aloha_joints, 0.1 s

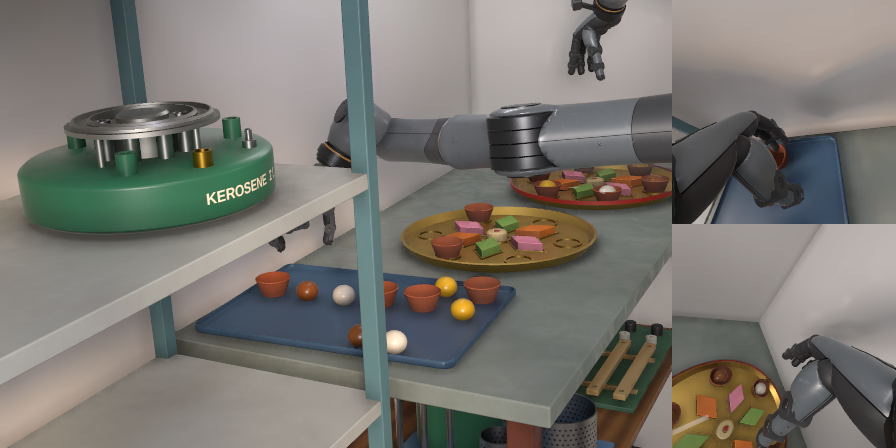R joints 68 79 -42 64 -117 82 -142, 657 -489 248, -1 1 -100, 77 -64 -2, 96, tips 17 -13 122, 29 106 123, 6 107 125, -18 107 121. L joints 77 43 -76 55 54 -72 79, 786 306 82, 0 0 -100, -72 -69 0, 62, tips 17 -7 123, 27 -86 125, 6 -87 125, -13 -40 66. Torso joints 606. Base. Camera -270 1459 568, 62 -73 -29, -77 -63 -7
[1.335, 0.750, -1.327, 0.962, 0.948, -1.248, 1.381, 0.65, 0.017, -0.007, 0.123, 0.027, -0.086, 0.125, 0.006, -0.087, 0.125, -0.013, -0.040, 0.066, 1.187, 1.379, -0.740, 1.116, -2.040, 1.434, -2.487, 1.00, 0.017, -0.013, 0.122, 0.029, 0.106, 0.123, 0.006, 0.107, 0.125, -0.018, 0.107, 0.121, 0.606, 0.000, 0.000, 0.000]

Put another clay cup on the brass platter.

[1.349, 0.731, -1.377, 0.808, 1.002, -1.181, 1.338, 0.65, 0.016, -0.007, 0.123, 0.027, -0.086, 0.125, 0.006, -0.086, 0.125, -0.013, -0.040, 0.066, 1.189, 1.378, -0.740, 1.113, -2.040, 1.435, -2.489, 1.00, 0.017, -0.013, 0.122, 0.029, 0.106, 0.124, 0.006, 0.107, 0.125, -0.018, 0.107, 0.121, 0.605, 0.000, 0.000, 0.000]
